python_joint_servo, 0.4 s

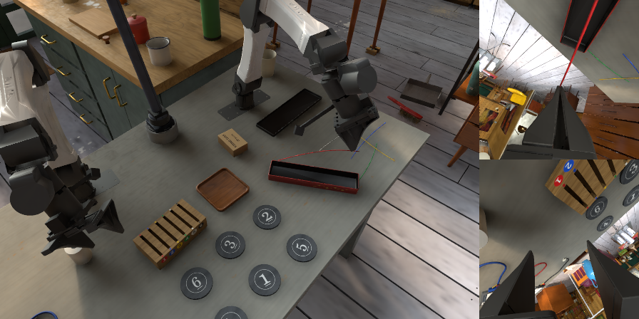R joints -16 -25 130 43 74 19, 316 -312 119, 57 11 -81, 39 83 39, 75. L joints 6 12 91 41 107 43, 508 278 148, 59 24 -77, -60 76 -23, 1. Camera 794 -313 771, -52 42 -74, 64 77 -2
right.servo_j([-0.282, -0.443, 2.272, 0.746, 1.299, 0.336])
right.gripper.move(0.075)
left.servo_j([0.098, 0.218, 1.584, 0.708, 1.869, 0.747])
left.gripper.move(0.001)

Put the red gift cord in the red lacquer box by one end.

left.servo_j([0.098, 0.218, 1.671, 0.594, 1.851, 0.721])
